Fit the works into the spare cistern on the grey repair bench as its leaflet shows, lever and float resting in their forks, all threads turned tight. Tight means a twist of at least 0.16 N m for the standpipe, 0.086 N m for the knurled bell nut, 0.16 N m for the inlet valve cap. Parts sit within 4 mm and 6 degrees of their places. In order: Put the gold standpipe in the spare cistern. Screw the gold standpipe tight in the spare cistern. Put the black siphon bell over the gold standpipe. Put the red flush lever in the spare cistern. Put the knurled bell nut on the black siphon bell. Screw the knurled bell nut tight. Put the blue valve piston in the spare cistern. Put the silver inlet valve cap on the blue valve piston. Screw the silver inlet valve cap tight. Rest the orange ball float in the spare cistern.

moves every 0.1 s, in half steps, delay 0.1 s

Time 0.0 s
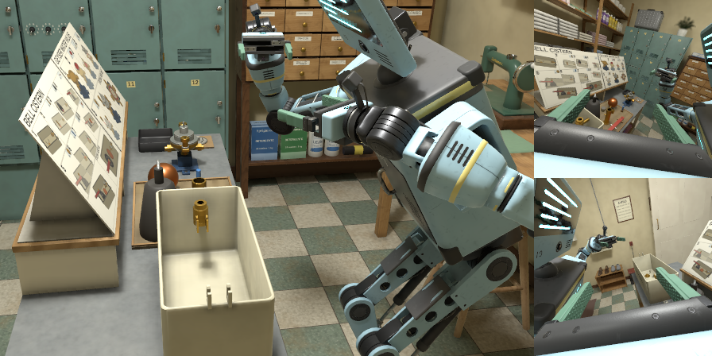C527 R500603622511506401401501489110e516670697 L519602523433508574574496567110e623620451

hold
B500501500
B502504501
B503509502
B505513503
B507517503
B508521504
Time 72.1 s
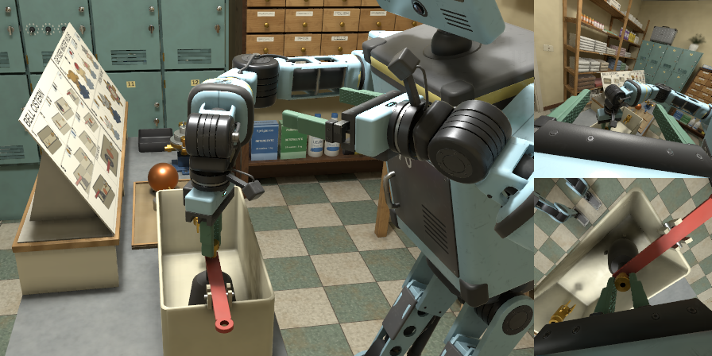C527 R480651469499600500464500407023e495595544 L518572438427508567567496574110e623599374

R500508498498620502500
R498508498498620500500
R498508498498618500500
R498508498498618502500
R498508498498620502500
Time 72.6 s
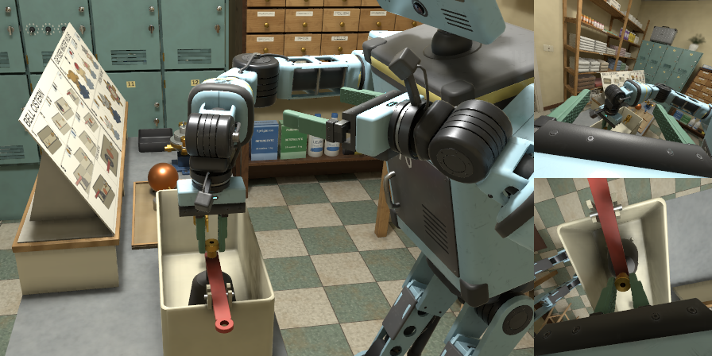C527 R480651469500600500400500490023e495595544 L518571438427508567567496574110e623599374

R498508498498620502500e500494500
R498508498498620502500
R498508498500620502500
R496508498500620502500
R496508498498618502500
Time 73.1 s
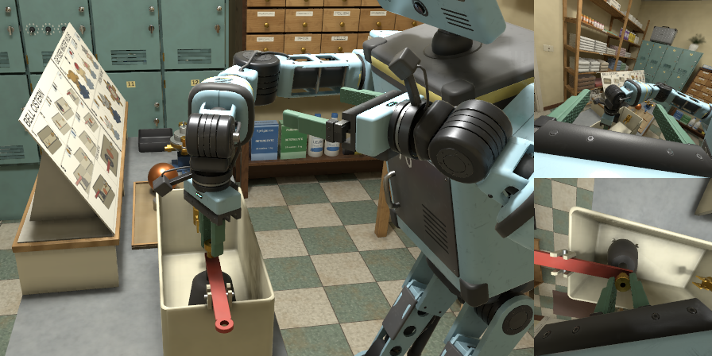C527 R480651469500600500447500585023e495594544 L518571438427508567567496574110e623599374

R496508498500620502500
R496508498500620502500
R496508498500620502500
R496508500500620502500
R496508500500620502500
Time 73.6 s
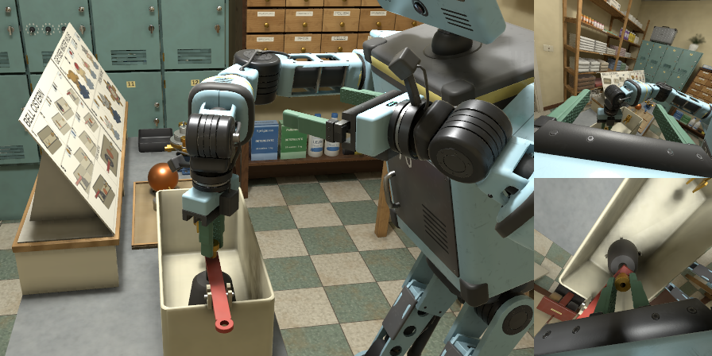C527 R480651469500600500552500586023e495593544 L518571438427508567567496574110e623599374

R496508500500620502500
R496508500500610502500
R496508500500570502500
R498508500500528502500
hold
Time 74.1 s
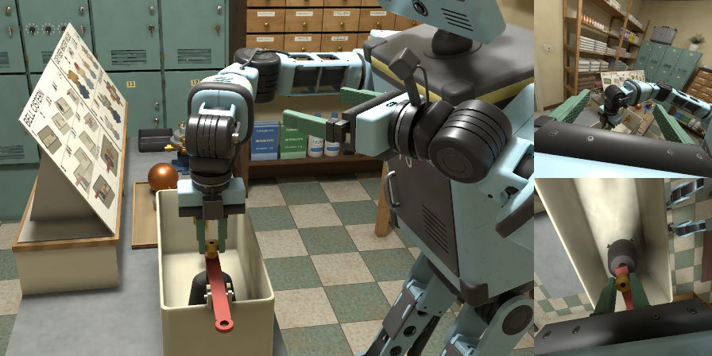C527 R480651468500600500599500517023e495593544 L518571438427508567567496574110e623599374

hold
R498508500500500502514
hold
hold
hold
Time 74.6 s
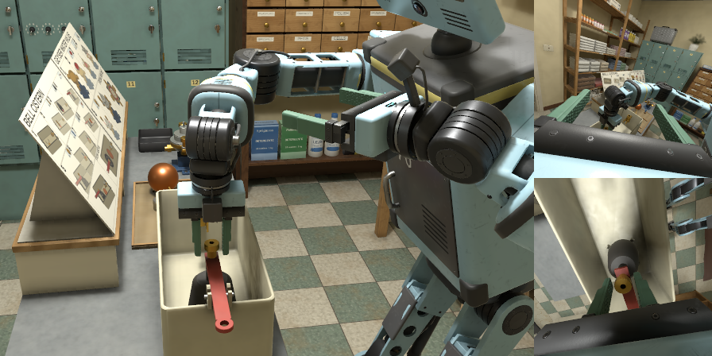C527 R480652468499600500599500516037e495593544 L518572438427508567567496574110e623599374

R500498500500492500500
R500500500500452500500
R500500500500410500500
R500502500500392500500
R500500500502388500500
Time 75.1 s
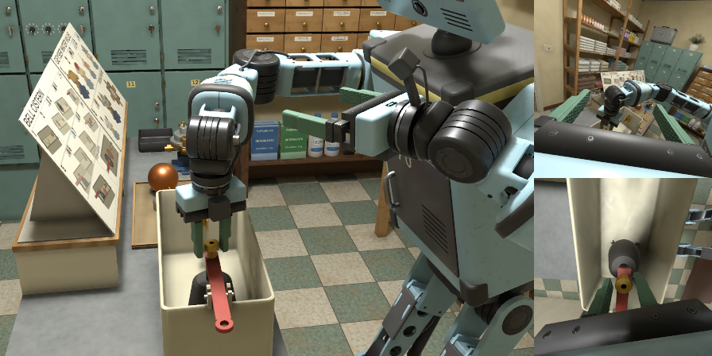C527 R479652468499600500582501557037e495593544 L518571438427508567567496574110e623599374

R500500500502386500500
R500500500500386500500
R500502500500386500500
R500502500502386500500
R500500500502386500500
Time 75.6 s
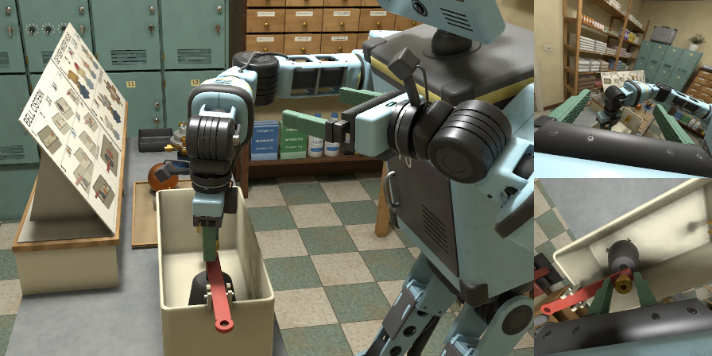C527 R479652468499600500490500599037e495594545 L518571438427508567567496574110e623599374

R500500500500386500500
R500500500500386500500
R500500500502386500500
R500500500502386500500
R500502500500386498500
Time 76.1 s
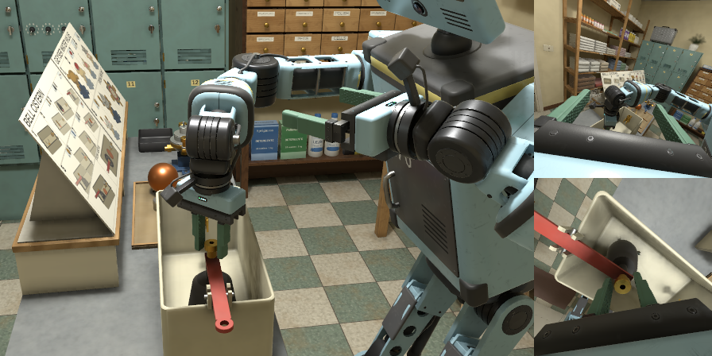C527 R479652468499600500408499538037e495595544 L518571438427508567567496574110e623599374

R500502500500386498500
R500500500500386500500
R500500500500386500500
R500500500502386500500
R500502500502386500500
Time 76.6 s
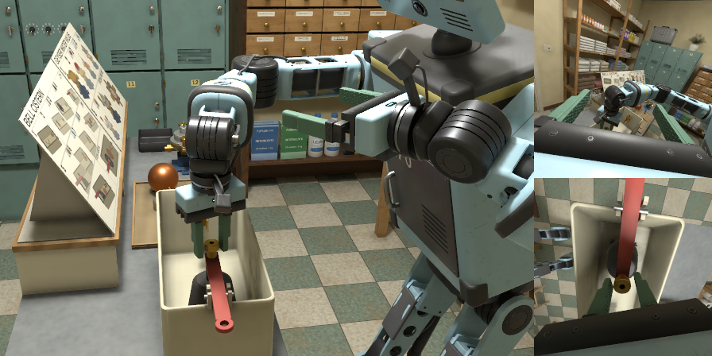C527 R479652469499600500422499438037e495596544 L518571438427508567567496574110e623599374

R500500500500388500500
R500500500500388500500
R500500500500386500500
R500500500502390500474
R500500500502428500500
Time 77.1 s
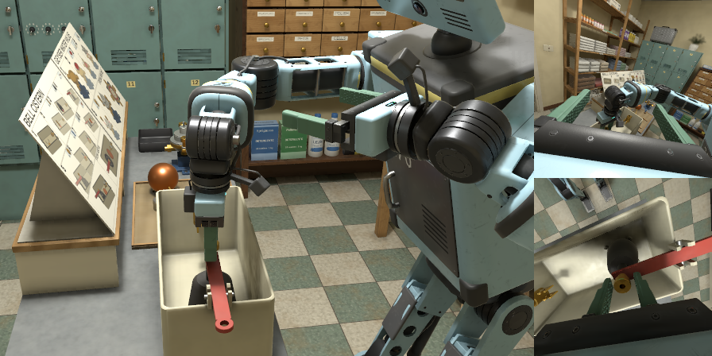C527 R479652468499600500516500401037e495596544 L518572438427508567567496574110e623599374

hold
R500500500500496500500
R500500500500506500500
R500500500500544500500
R500500500500586500500
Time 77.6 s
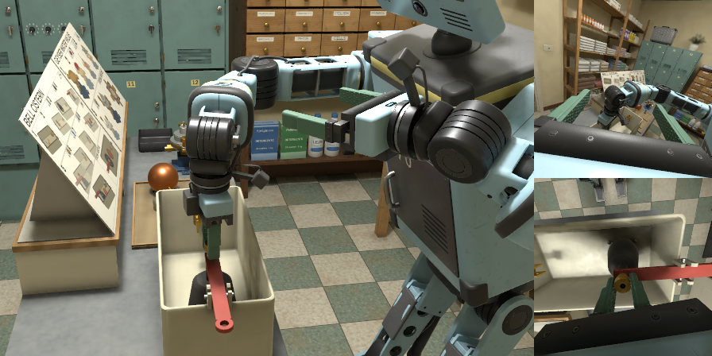C527 R479652469499600500532500405024e495596544 L518572438427508567567496574110e623599374

R500500500498608500500
R500500500498614500500e498492500
R500500498498614500500
R500500498498614500500
R500500498498614500500
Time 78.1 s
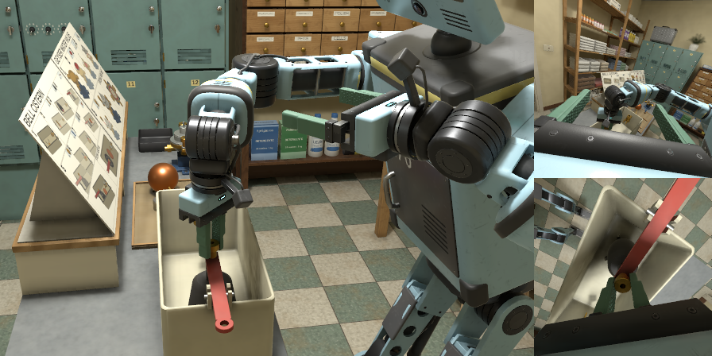C527 R479652469499600500436500423024e495595544 L518572438427508567567496574110e623599374

R500500498498614502500
R500500496498612502500
R498500496498612502500
R498500496498614502500
R498500496498614502500
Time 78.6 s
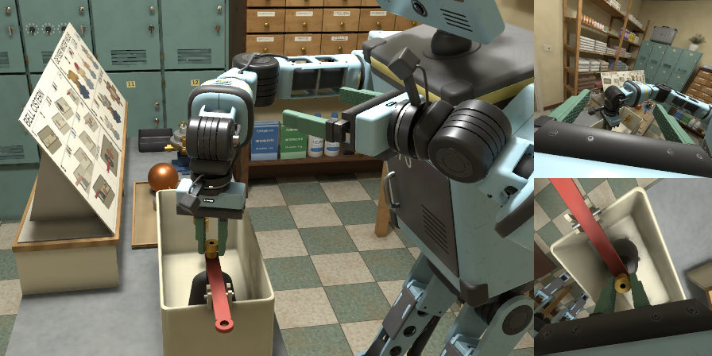C527 R480652469500600501402499518024e495595544 L518571438427508567567496574110e623599374

R498500498498614502500
R498500498498614500500
R498500498498614500500
R498500498500614502500
R498500498500614500500
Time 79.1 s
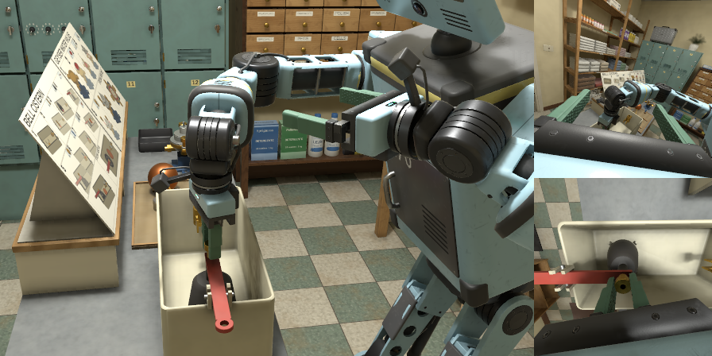C527 R480652469500600500468500595023e495595544 L518571438427508567567496574110e623599374

R498500500498614502500
R498500500498614502500
R498500498500614500500
R498500498498614500500
R498500498498614502500
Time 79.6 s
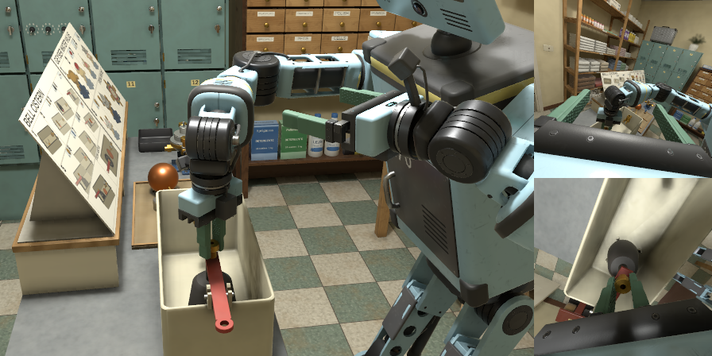C527 R480652469500600500568500573023e495594544 L518571438427508567567496574110e623599374

R498500498498612500500e500488500
R498500498498576500500
R498500498500530502500
hold
hold
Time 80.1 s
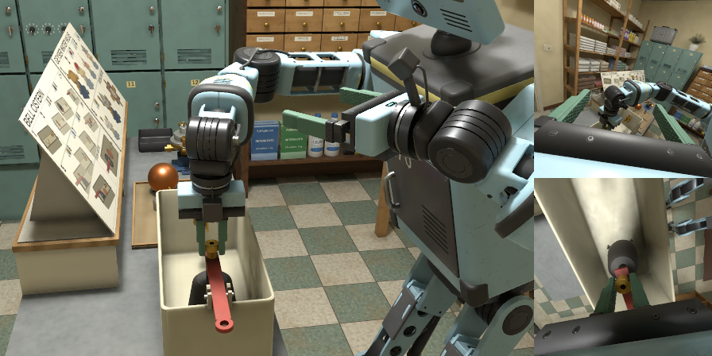C527 R480652469500600501599500516023e495592544 L518572438427508567567496574110e623599374

R498500498498500500514
hold
hold
hold
R500500502500496502500
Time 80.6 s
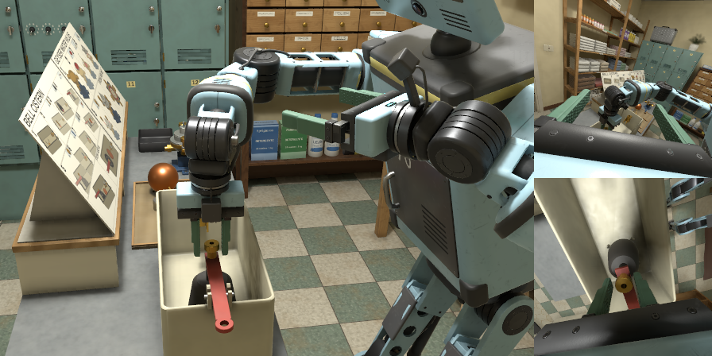C527 R479652468500600500599500515037e495592544 L518572438427508567567496574110e623599374

R500500502500460500500
R500500500502416500500
R500500500502392500500
R500500500500386500500
R500500500500386500500
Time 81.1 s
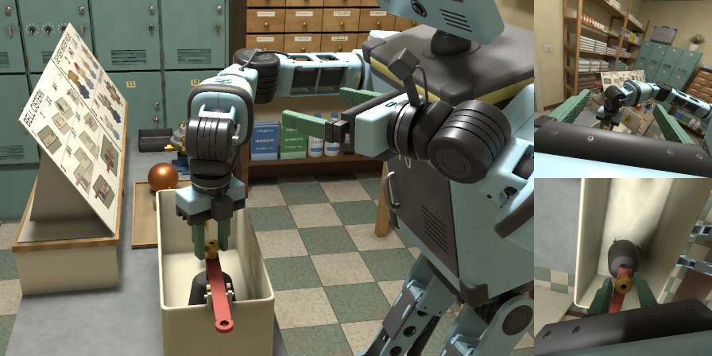C527 R479652469499600500571500570037e495593544 L518572438427508567567496574110e623599374

R500500500500386500500
R500500498500386500500
R500502500500386500500
R500502500502386500500
R500500500502386500500
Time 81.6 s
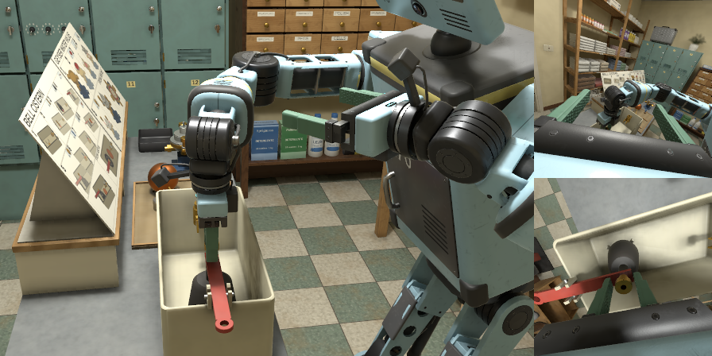C527 R479652469499600500472500596037e495594544 L518572438427508567567496574110e623599374

R500500500500386500500
R500500500500388500500
R500500500500388500500
R500498500500386500500
R500500500500386500500
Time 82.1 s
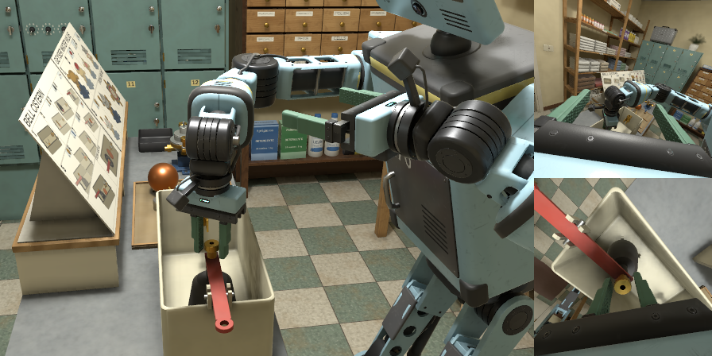C527 R479652468499600500403499523037e495595544 L518572438427508567567496574110e623599374

R500500500502386500500
R500500500502386500500
R500500500500386500500
R500502500500386500500
R500500500502386500500
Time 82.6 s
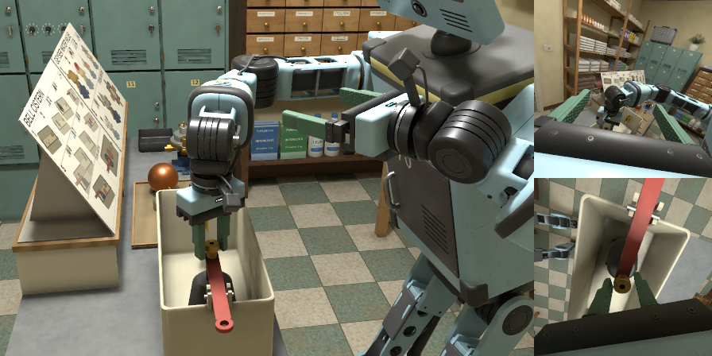C527 R479652469499600500433499425037e495596545 L518572438427508567567496574110e623599374

R500500500502386500500
R500500500502386498500
R500500500502388498474
R500500500500420500500
R500500500500466500500
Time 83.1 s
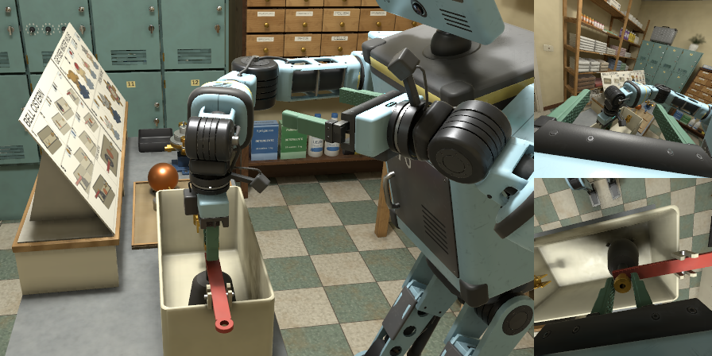C527 R479652469499600500530501405025e495596544 L518572438427508567567496574110e623599374

hold
R500500500500502500500
R500500500500534500500
R500500500500580500500
R500500500498606500500
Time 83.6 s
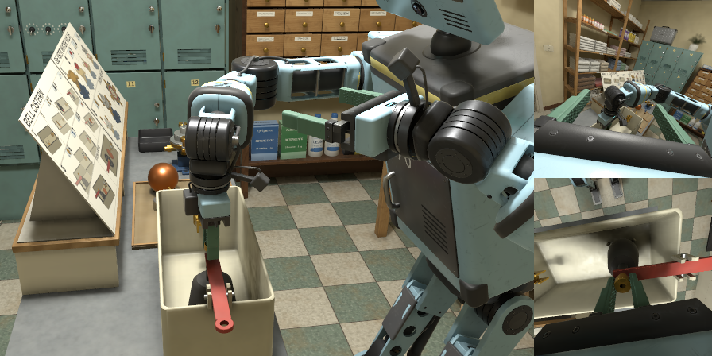C527 R479652469499600500520500402024e495597544 L518572438427508567567496574110e623599374

R500500500498612500500
R500500498500614500500
R500500498500616500500
R500500498498614502500e500490500
R500500498498614502500
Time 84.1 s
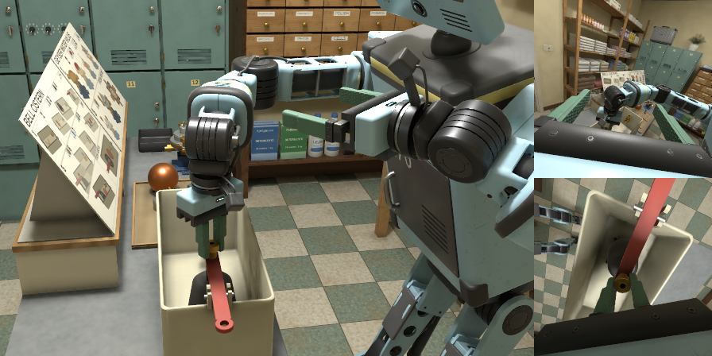C527 R480652469500600500424500435024e495596544 L518571438427508567567496574110e623599374

R500500498498614500500
R498500496498614500500
R498500498498614502500
R498500498498614502500
R498500498500614502500
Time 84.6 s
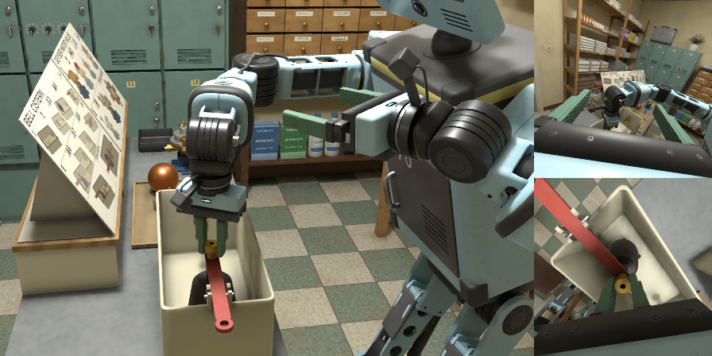C527 R480652469500600500406500535023e495595544 L518572438427508567567496574110e623599374

R498500498500614502500
R496500498498614502500
R496500498500614502500
R496500498500614502500
R496500498500614502500
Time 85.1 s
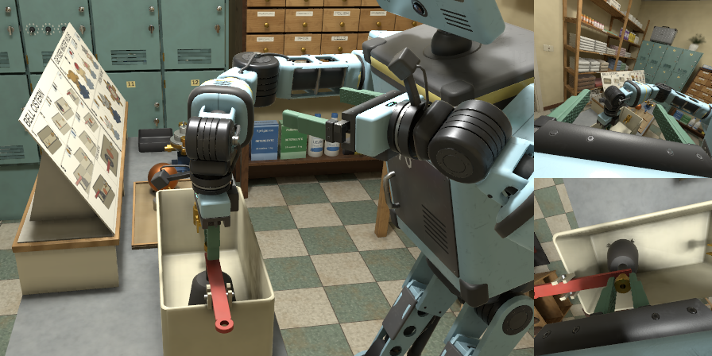C527 R480652469500600500485500599023e495595544 L518571438427508567567496574110e623599374

R496500500500614502500
R496500500500614502500
R496500500500614502500
R496500500500614502500
R496500500500614502500
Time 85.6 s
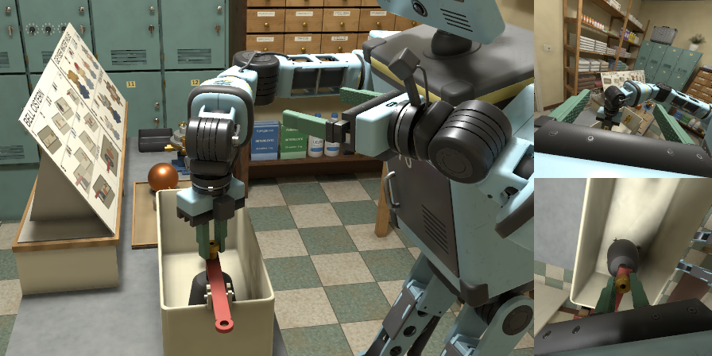C527 R480652468500600500579500561023e495594544 L518571438427508567567496574110e623599374

R498500500500584502500
R498500500500538502500
hold
hold
R498500500500500502514
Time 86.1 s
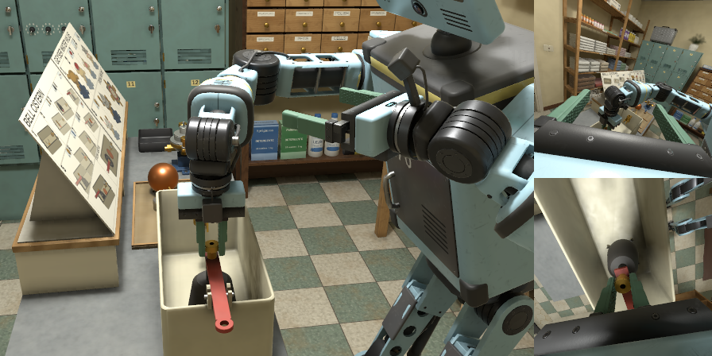C527 R480652468500600500599500516023e495593544 L518572438427508567567496574110e623599374

hold
hold
hold
R500500500500488500500
R500500500500446500500
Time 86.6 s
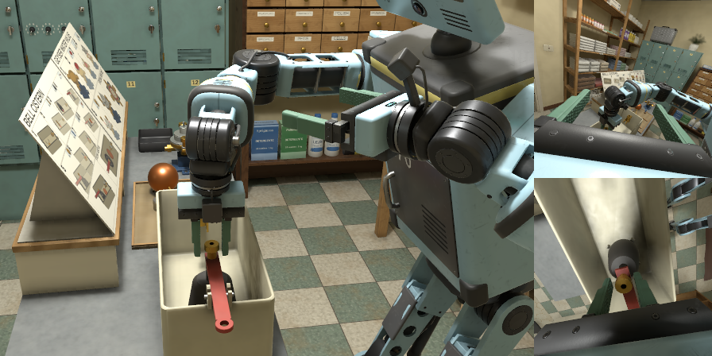C527 R479652468499600500599501517037e495593544 L518572438427508567567496574110e623599374

R500500500502404500500
R500500500502384500500
R500500500500382500500
R500500500500380500500
R500500500500380500500
